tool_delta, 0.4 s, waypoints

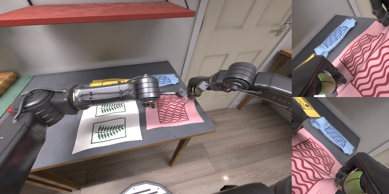R 210 380 380, -3 100 7, -34 -7 94, 0, tips 15 42 123, 18 57 126, 5 54 126, -13 48 122, -28 50 109. L 27 412 348, 1 100 0, -4 0 -100, 0, tips 11 -54 121, 20 -50 126, 4 -62 124, -13 -52 122, -27 -54 110. Base. Head -12 45. Camera 426, 0 71 71, 100 0 0

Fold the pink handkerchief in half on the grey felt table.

R500500500t504527487i502481492m500492496r500501500l500500500 L498501488499499500501t508480489i499518492m500505498r500500500l500500500 B500500500
